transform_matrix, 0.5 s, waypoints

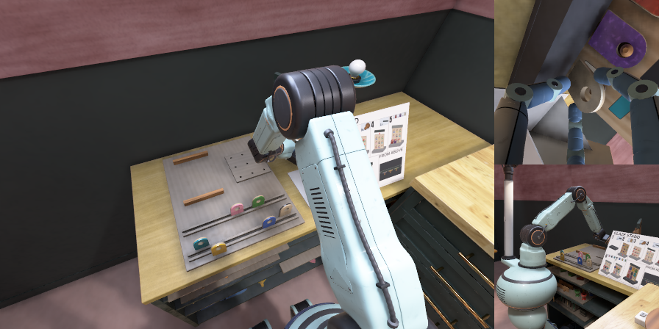R 567 -246 84, 34 -78 -53, 23 -48 85, 38, tips 0 -17 147, 29 14 149, -29 14 150. Base. Camera 45 180 697, 61 -25 -75, -38 -92 0
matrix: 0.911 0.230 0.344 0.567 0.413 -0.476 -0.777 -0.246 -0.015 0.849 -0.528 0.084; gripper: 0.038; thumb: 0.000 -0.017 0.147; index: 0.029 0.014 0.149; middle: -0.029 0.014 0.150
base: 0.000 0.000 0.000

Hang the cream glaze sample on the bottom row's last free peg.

matrix: 0.910 0.230 0.345 0.575 0.414 -0.455 -0.789 -0.267 -0.024 0.860 -0.509 0.086; gripper: 0.024; index: 0.021 0.013 0.148; middle: -0.022 0.013 0.148
